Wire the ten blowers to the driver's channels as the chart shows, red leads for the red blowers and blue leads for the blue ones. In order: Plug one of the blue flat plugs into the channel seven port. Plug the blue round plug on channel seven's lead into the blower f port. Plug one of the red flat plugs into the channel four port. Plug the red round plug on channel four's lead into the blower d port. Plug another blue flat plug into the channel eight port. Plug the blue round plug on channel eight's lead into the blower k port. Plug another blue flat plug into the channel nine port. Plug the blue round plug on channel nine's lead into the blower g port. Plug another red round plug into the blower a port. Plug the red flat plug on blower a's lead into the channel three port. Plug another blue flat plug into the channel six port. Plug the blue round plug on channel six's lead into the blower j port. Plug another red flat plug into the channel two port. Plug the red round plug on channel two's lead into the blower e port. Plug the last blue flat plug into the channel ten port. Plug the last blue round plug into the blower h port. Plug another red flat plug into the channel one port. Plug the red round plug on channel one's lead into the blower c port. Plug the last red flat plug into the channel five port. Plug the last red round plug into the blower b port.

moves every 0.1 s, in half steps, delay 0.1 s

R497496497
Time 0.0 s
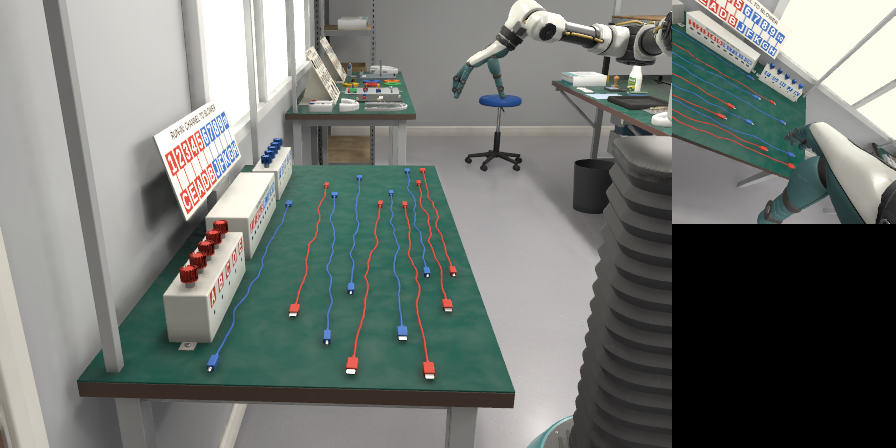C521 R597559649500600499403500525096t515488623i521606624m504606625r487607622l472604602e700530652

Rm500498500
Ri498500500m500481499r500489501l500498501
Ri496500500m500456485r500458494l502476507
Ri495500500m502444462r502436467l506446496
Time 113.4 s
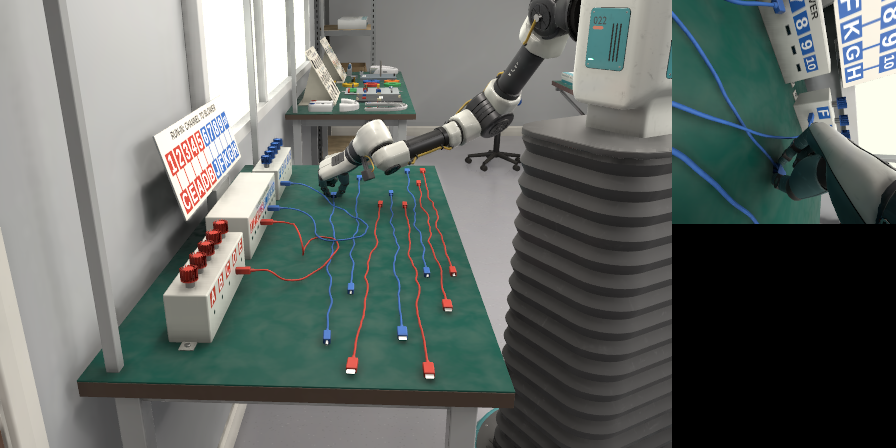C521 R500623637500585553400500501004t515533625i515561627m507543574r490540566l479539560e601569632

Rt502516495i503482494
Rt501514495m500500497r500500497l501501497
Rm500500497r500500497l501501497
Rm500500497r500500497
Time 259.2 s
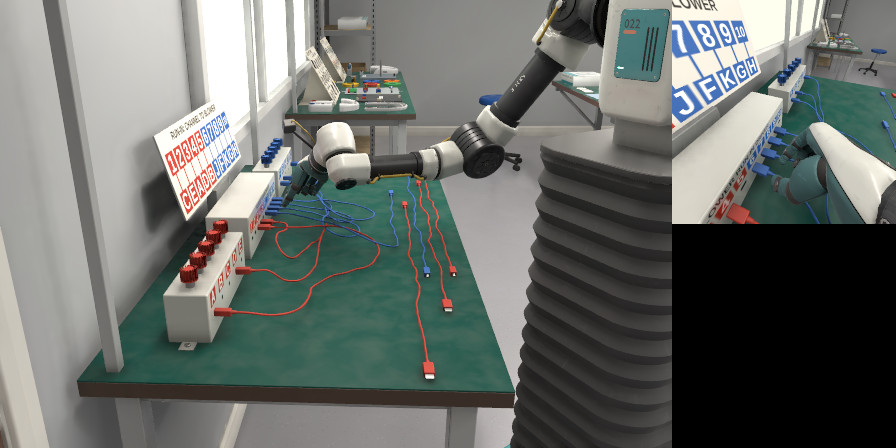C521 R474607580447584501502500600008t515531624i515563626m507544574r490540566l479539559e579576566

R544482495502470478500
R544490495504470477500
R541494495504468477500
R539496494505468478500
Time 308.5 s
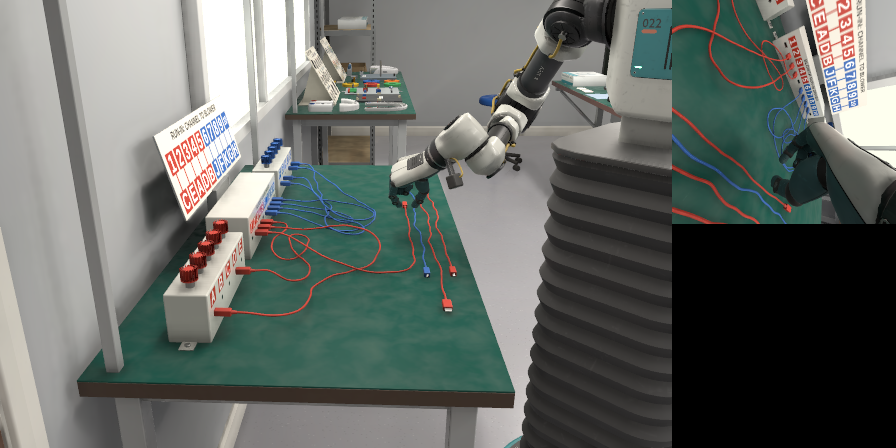C521 R542607567504585552400499509009t515530624i516564625m506544574r490540566l479539560e611561604

hold
hold
hold
hold
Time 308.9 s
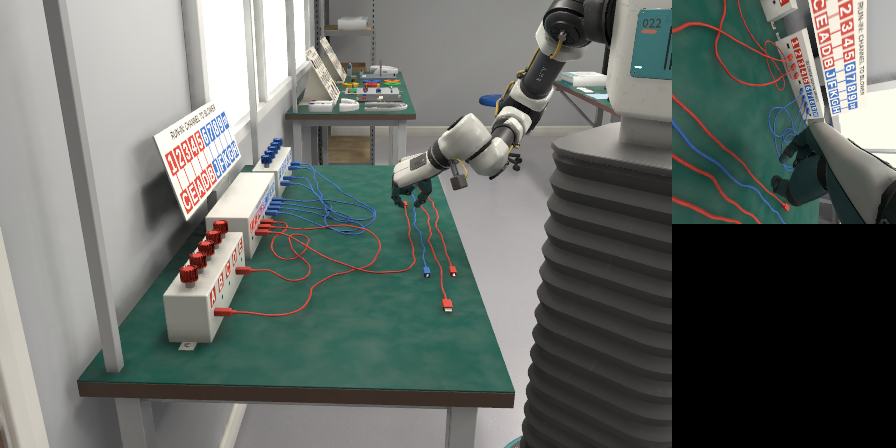C521 R543607567504585553400499508009t515530624i516564625m506544574r490540566l479539560e613562604

R501500496
R501500493
hold
hold
hold
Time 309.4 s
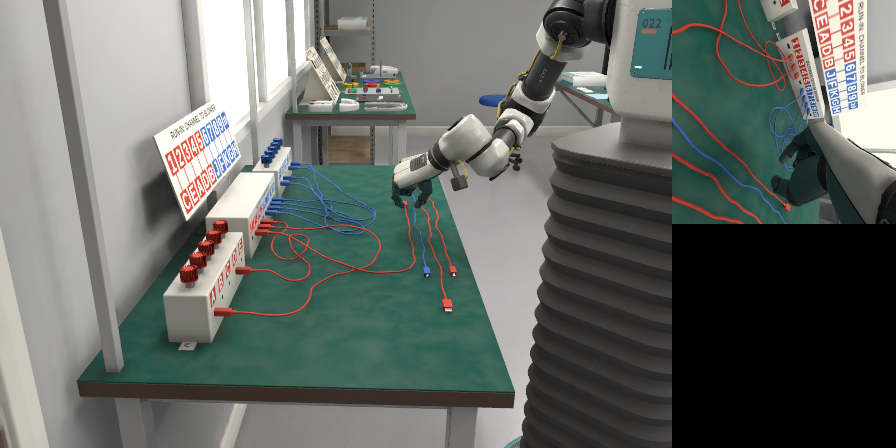C521 R543608567504585553400499508009t515530624i516564625m506544574r490540566l479539560e614563603

B499499500
B495495500
R500498497 B490490500
B485484500
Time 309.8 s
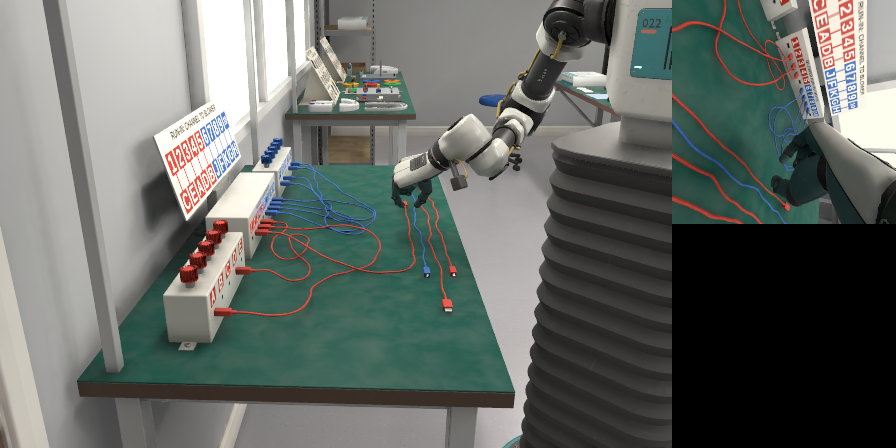C521 R543607568504584553400499508009t515530624i516564625m506544574r490540566l479539560e614563604

B480480500
B476476500
B473473501
B472471501
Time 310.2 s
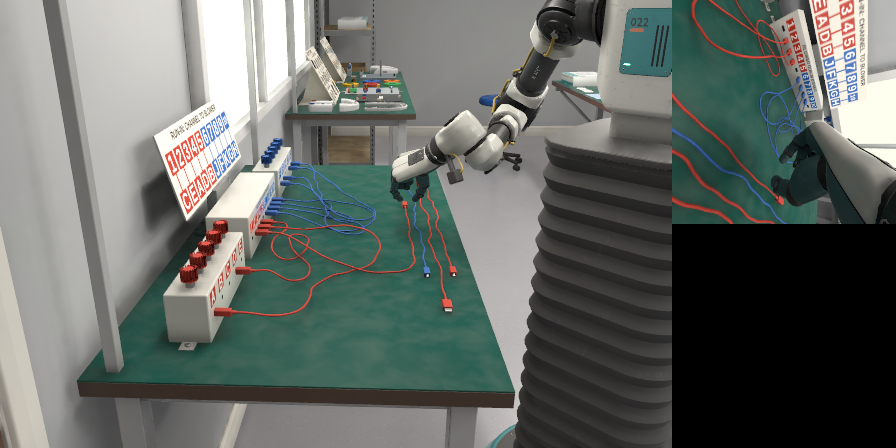C521 R543608581504585553400500508009t515530624i516564625m506544574r490540566l479539560e614562616

B471470500
B471470500
B472472500
B475475500
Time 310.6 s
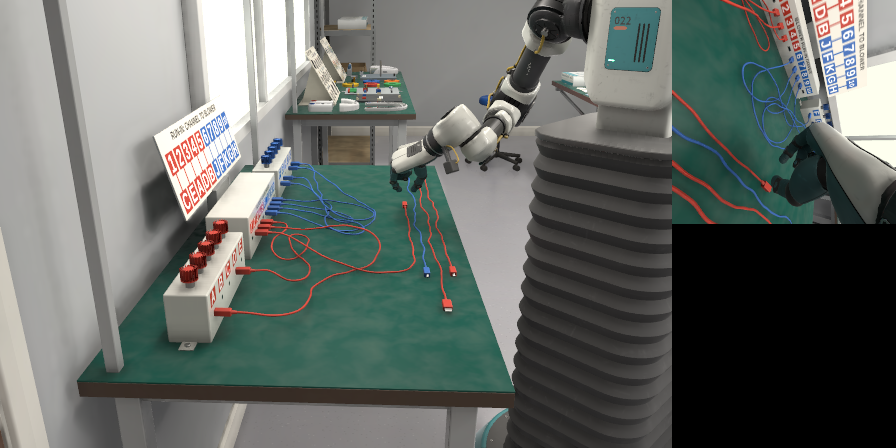C521 R544608599504585553400499508009t515530624i516564625m506544574r490540566l479539560e615563633

B478477500
B482482501
B487487500
B492492500
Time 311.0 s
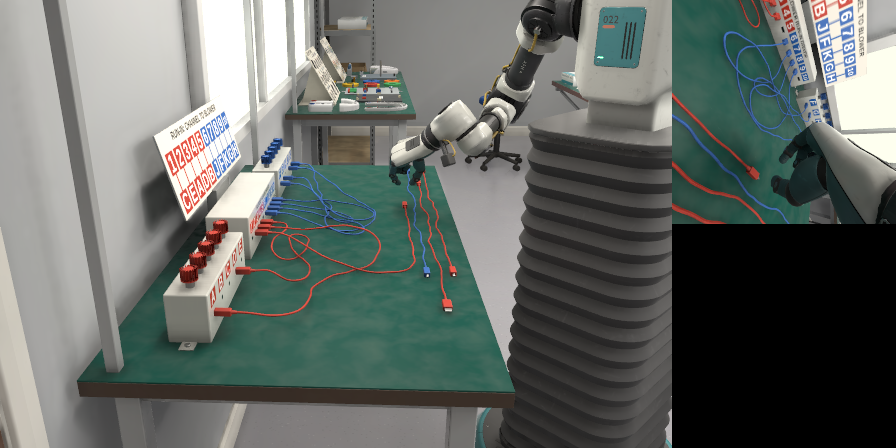C521 R545608612504585553400499508009t515530624i516564625m506544574r490540566l479539560e617563646

hold
hold
R501500493 B500500500
R501514496500498500500
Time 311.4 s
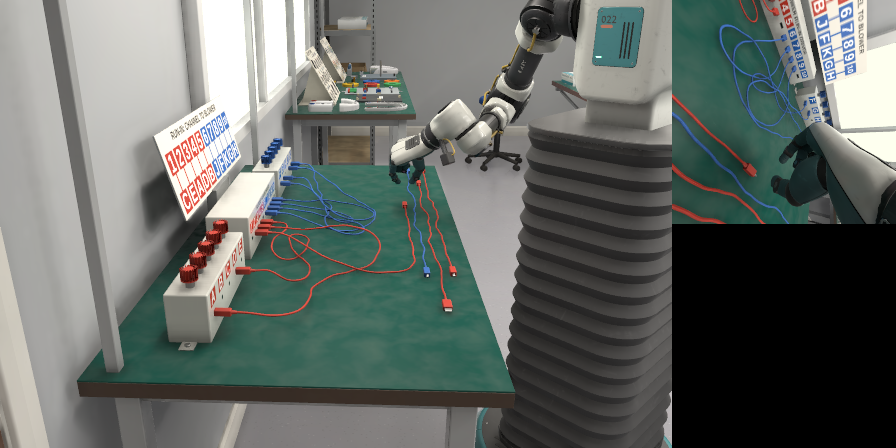C521 R545607613504585553400499508009t515530624i516564625m506544574r490540566l479539560e617564649

R503532500
R504546501501498498500
R504552495501496498500
R502548494500498500500
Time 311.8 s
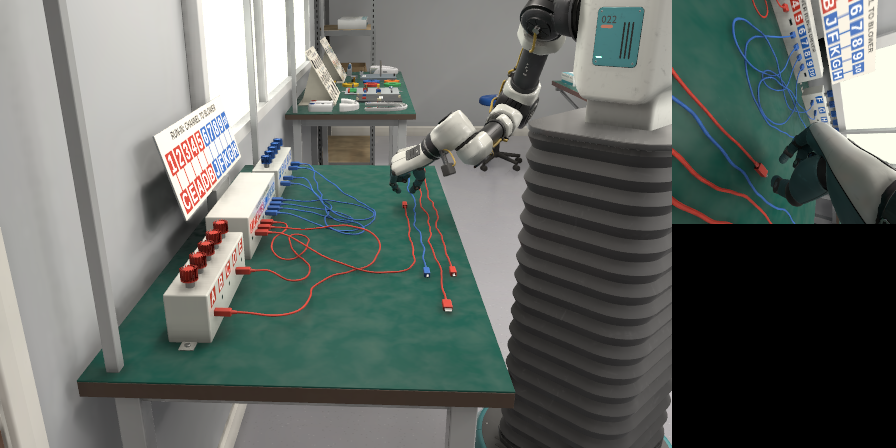C521 R546615613504584553400500507009t515530624i516564625m506544574r490540566l479539560e622567646

R499538494
R500524497
R498514499
R498506499
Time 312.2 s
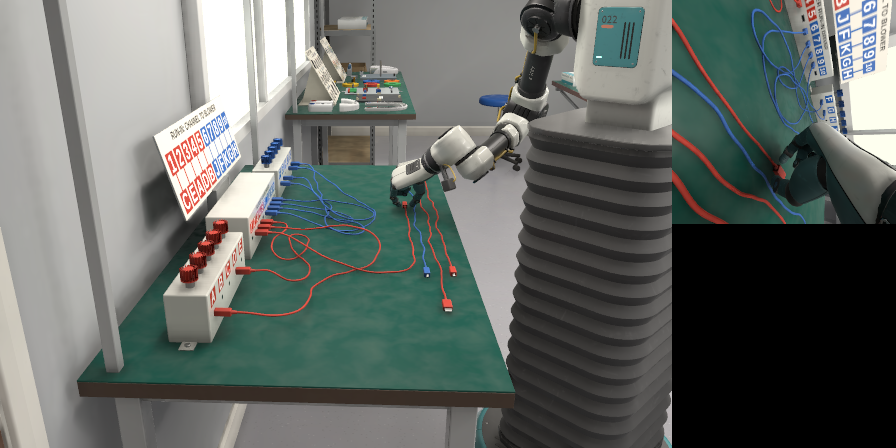C521 R546623613503584553400500506009t515530624i516564625m506544574r490540566l479539560e627571641

hold
Rt501503500i500499500
Rt501507499i501495499m500500498r500500498l500500498
Rt501510498i501492498m500500497r500500497l501500497
Rt502513496i502488496m500500497
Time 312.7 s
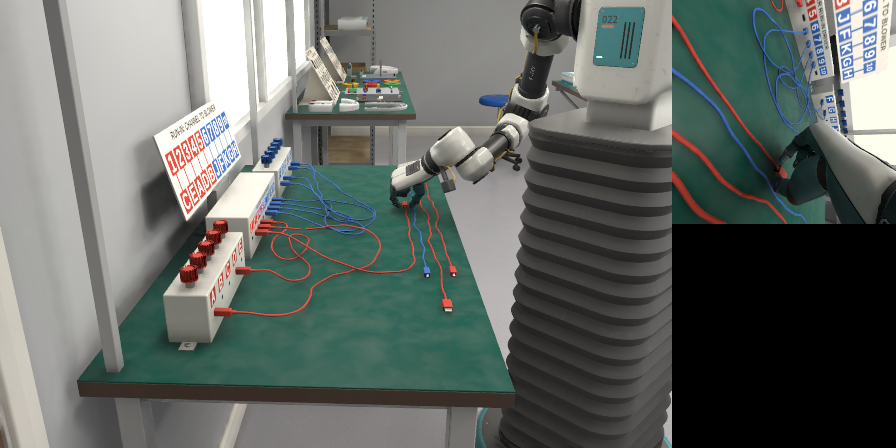C521 R546623613503584553400500506006t515532624i516563625m506544573r490540565l478539559e627571640

Rt502511497i502489497m500500497r500500497l501501497
Rt501509497m500500497r500500497
Ri501490497m500500497l500500498
R503500497i501489497m500500497r500500497l500500498
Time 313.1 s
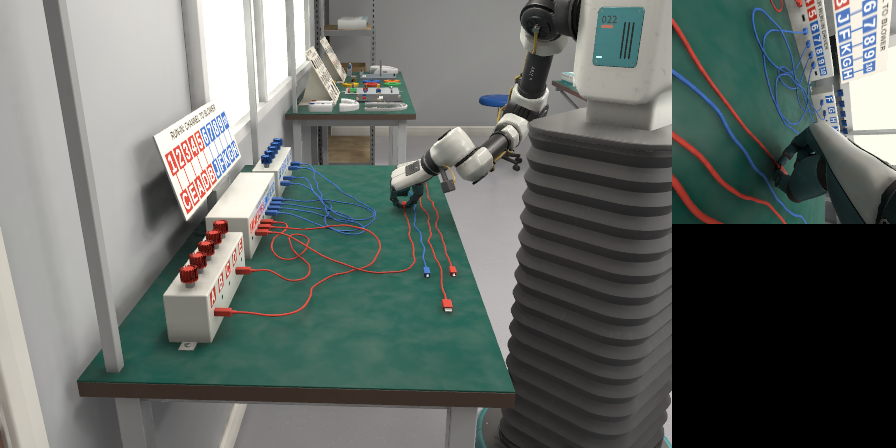C521 R546623613503584553400500506000t515537623i516560624m506544569r490540561l479540555e627571640

Rm500500497l500500498
R501498498t501511496i502486495m500500497r500501497l500501498
R501490498t502516494i503482493m500500497l500501498
R501480498t502517494m500500497
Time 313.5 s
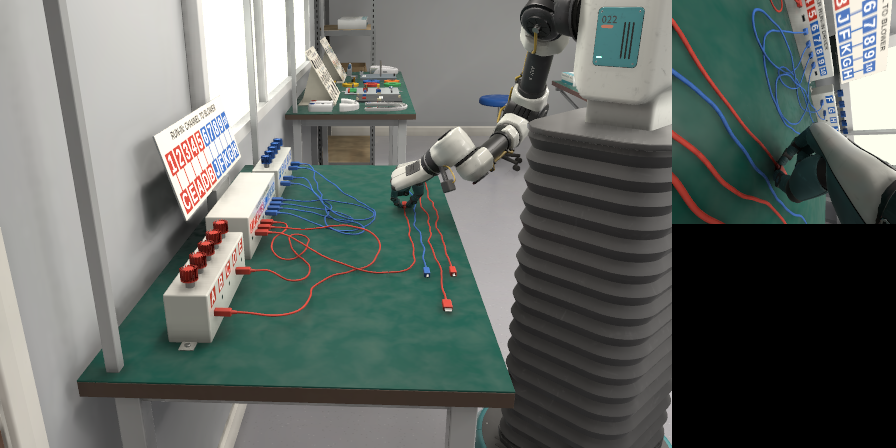C521 R546623613503585553400500506000t515537623i516559624m506544566r490541558l479540553e627571640

R498460493500498500500t501512497i502488496r500501499l500501498
R493444486500496500500t501506498i501494498m500501498r500501499
R479440466501486498500
R464444444501476498500i501493498r499501499
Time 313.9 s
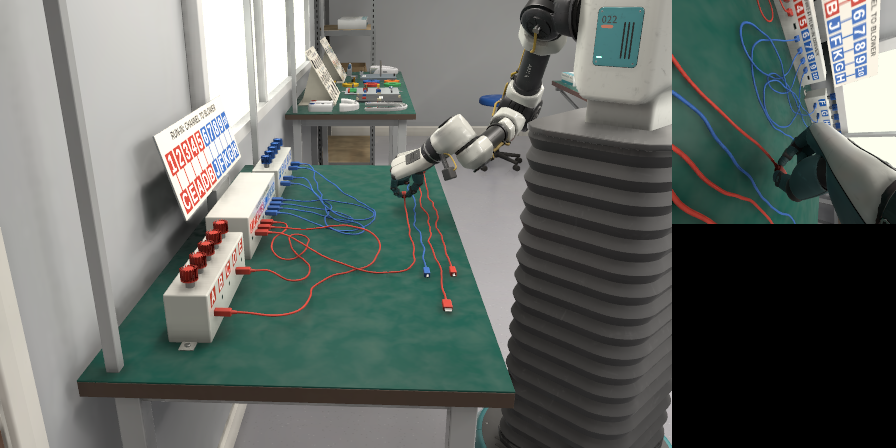C521 R545615611502585553400500504000t515537623i516559625m506545563r490542557l478542551e623569644

R451458425501468498500t501508498
R444472414502464501500
R442484410502462501500
R442490410502462501500t501508497i502491497r500501500
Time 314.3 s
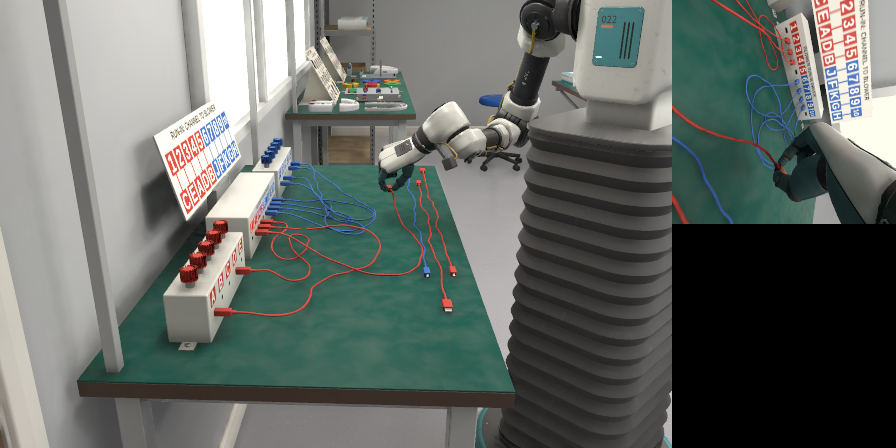C521 R534607596489584553402500480001t515537624i516559625m506545562r490542556l478542551e618577633

R442494413500462500500
R440498413500462500500t501511496i502488496
R441498414502462501500t501513496i502486495
R441498414502462501500t502515495i502484494
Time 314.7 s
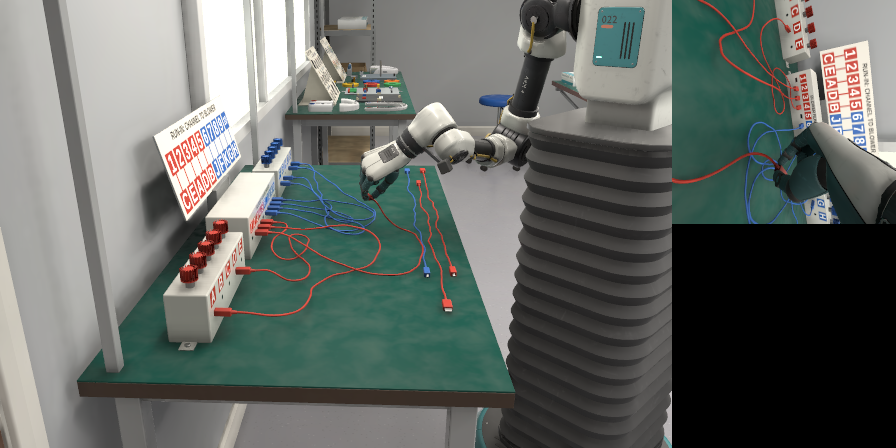C521 R520606577475584549411501454000t515537623i516559625m506545562r490543556l478542551e613585616

R442498413500462500500t502517494i502483493
R441498414499462502500t503519492i503481492
R443498416499462502500
R443498416499460502500t503520492
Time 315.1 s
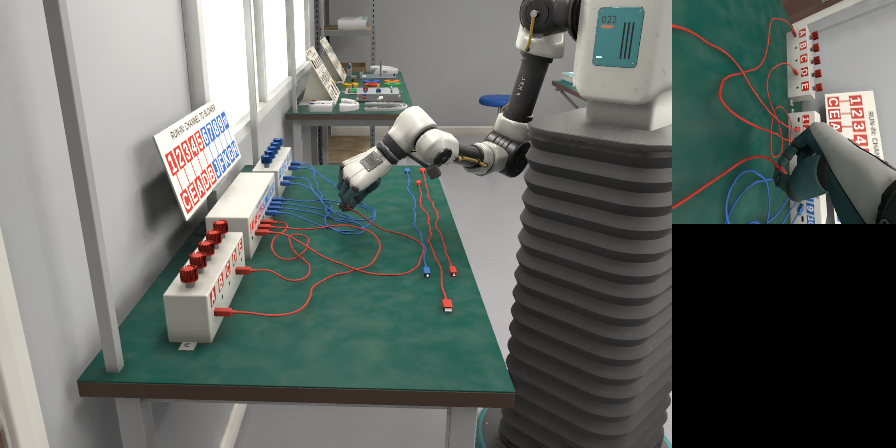C521 R507606559462583541428501431000t515537623i516558624m506545562r490543556l478542551e605588601

R443498419500462500500
R441500417500462500500
R441500417499462502500
R440500416499460502500
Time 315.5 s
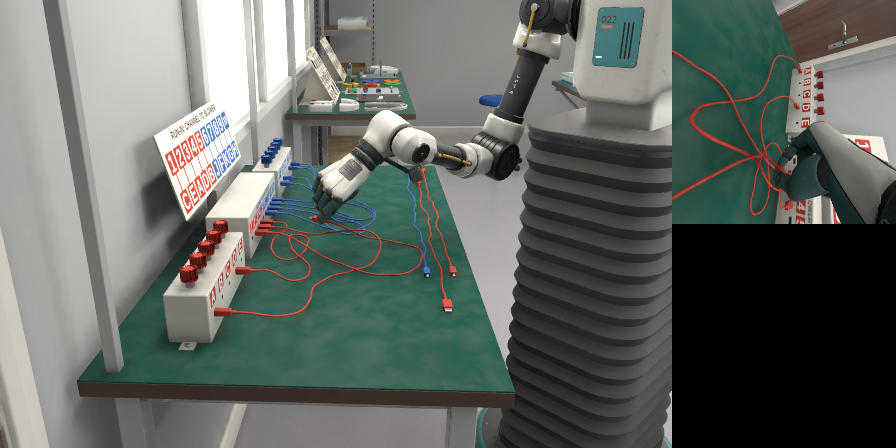C521 R494606540452583529450501413000t515537623i516558624m506545562r490543556l478542551e594586589

R440500419499462502500
R439504420499462502500
R436510423499464502500
R438514430500466500500
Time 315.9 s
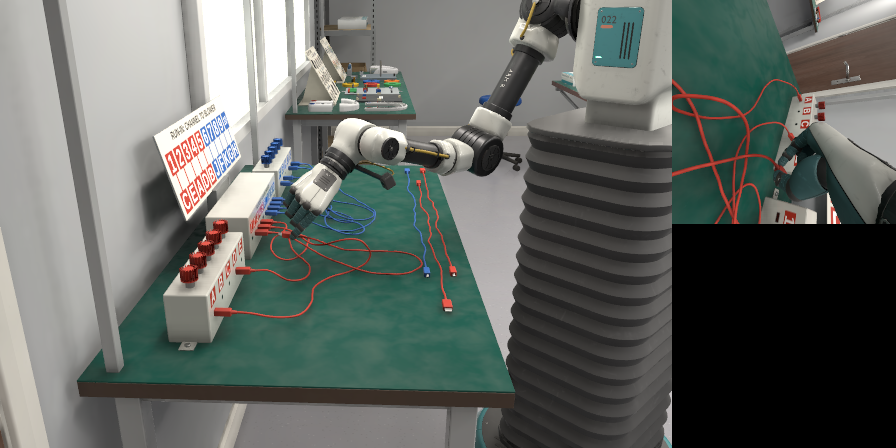C521 R480607522445582514476500403000t515537623i516558624m506545562r490543556l478542551e581580577

R445522447500474500500
R456528468499484502500
R471528488499492502500
R483522502
